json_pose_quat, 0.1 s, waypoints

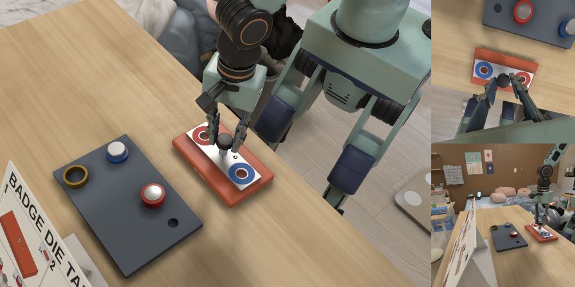R 408 -65 87, 0 0 -100, 34 -94 0, 35. Camera 862 232 751, -51 -36 -78, -65 75 8
{"arm": {"position": [0.408, -0.065, 0.087], "rotation": [0.000, -0.985, -0.172, 0.001], "gripper": 0.035}}

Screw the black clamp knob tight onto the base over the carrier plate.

{"arm": {"position": [0.406, -0.062, 0.084], "rotation": [0.004, -0.985, -0.174, 0.003], "gripper": 0.045}}
